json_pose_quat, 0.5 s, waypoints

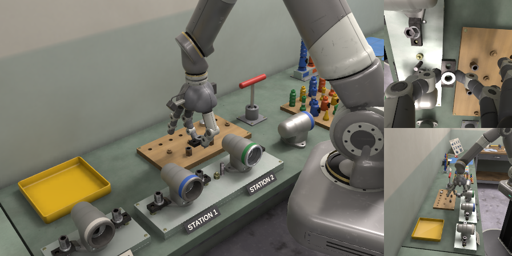R 497 -150 942, -1 0 -100, 92 -40 -1, 19, tips 0 -23 175, 30 98 175, 0 20 178, -30 97 175. Camera 28 748 1567, 42 -76 -50, -89 -46 -5
{"arm": {"position": [0.497, -0.150, 0.942], "rotation": [0.002, -0.837, -0.547, 0.003], "gripper": 0.019, "thumb": [0.000, -0.023, 0.175], "index": [0.030, 0.098, 0.175], "middle": [0.000, 0.020, 0.178], "ring": [-0.030, 0.097, 0.175]}}

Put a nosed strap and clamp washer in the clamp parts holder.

{"arm": {"position": [0.602, -0.176, 0.930], "rotation": [0.000, -0.837, -0.548, 0.000], "gripper": 0.005, "thumb": [0.000, -0.010, 0.170], "index": [0.030, 0.096, 0.176], "middle": [0.000, -0.001, 0.169], "ring": [-0.030, 0.094, 0.176]}}
